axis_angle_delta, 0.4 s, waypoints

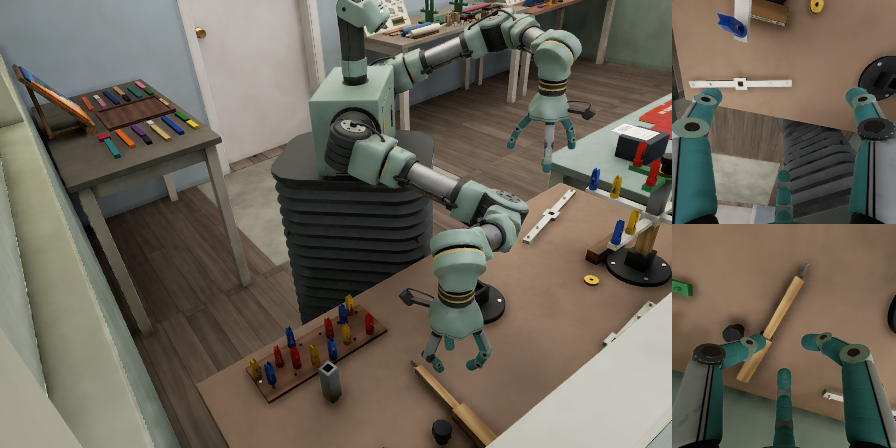R 300 -589 114, 0 0 -100, 73 69 0, 47, tips 0 -32 147, 27 15 146, -27 16 146. L 491 -45 269, 0 0 -100, 0 -100 0, 142, tips 0 82 147, 71 -41 147, -71 -41 147. Base. Camera 299 -1211 829, -25 80 -55, 97 23 -10

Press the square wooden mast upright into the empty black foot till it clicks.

right position: -1.5 -0.2 -4.5; gripper: 4.8; thumb: 0.0 0.0 0.0; index: 0.0 0.0 0.0; middle: 0.0 -0.1 0.0
left position: 0.0 0.0 0.0
base: 0.0 0.0 0.0
